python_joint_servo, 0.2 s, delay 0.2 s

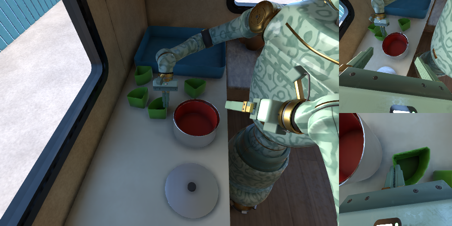R joints 28 51 -25 106 -133 89 -65, 474 -269 72, 21 46 -86, 91 -41 1, 2. L joints 71 41 -37 138 -113 96 -54, 339 53 355, 7 -74 -67, -89 26 -38, 110. Torso joints 310. Base. Camera 635 270 756, -19 -57 -80, -93 36 -3
right.servo_j([0.480, 0.890, -0.428, 1.842, -2.325, 1.557, -1.143])
right.gripper.move(0.002)
left.servo_j([1.232, 0.710, -0.647, 2.410, -1.969, 1.678, -0.948])
left.gripper.move(0.110)
torso.move(0.310)
base.move(0.000, 0.000, 0.000)

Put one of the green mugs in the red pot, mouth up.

right.servo_j([0.486, 0.896, -0.419, 1.856, -2.325, 1.577, -1.138])
right.gripper.move(0.000)
left.servo_j([1.229, 0.711, -0.648, 2.410, -1.969, 1.676, -0.948])
